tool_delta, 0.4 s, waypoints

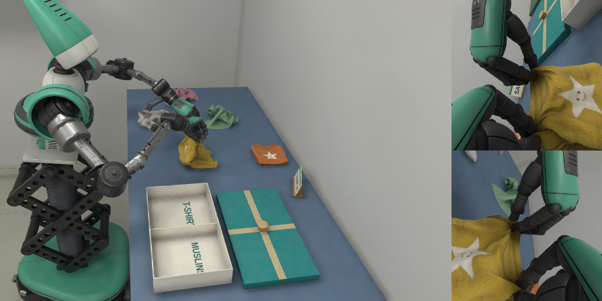R -58 845 1466, 50 86 14, 14 -24 96, 1, tips 15 37 124, 21 52 126, 9 53 127, -13 47 122, -28 49 110. L -89 847 1569, 49 86 14, -59 22 77, 0, tips 18 -40 125, 23 -55 126, 9 -53 126, -12 -47 122, -28 -49 109. Base. Camera 990, 4 52 85, 100 -7 0

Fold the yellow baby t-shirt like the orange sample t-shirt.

R512494482496492500500t506541477i498475487m495485492r500501500l500500500 L511505482504493500500t504458475i496525488m496514492r500500500l500500500
